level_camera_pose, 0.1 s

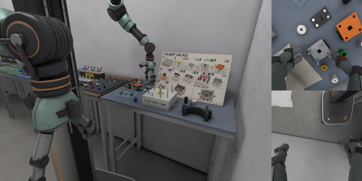R -146 236 237, 0 100 0, 30 0 95, 126, tips 0 -75 146, 12 74 147, -12 74 147. L 97 308 1018, 0 100 -1, -34 1 94, 68, tips 0 43 146, 12 -42 146, -12 -42 146. Base. Camera 374, -1 35 94, 100 2 0
R463559309500600500530500595126t500500500i500500500m500500500 L524577505500600499466501594068t500500500i500500500m500500500 B500500500

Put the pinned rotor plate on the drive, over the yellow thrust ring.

L525579508500600500484500599069
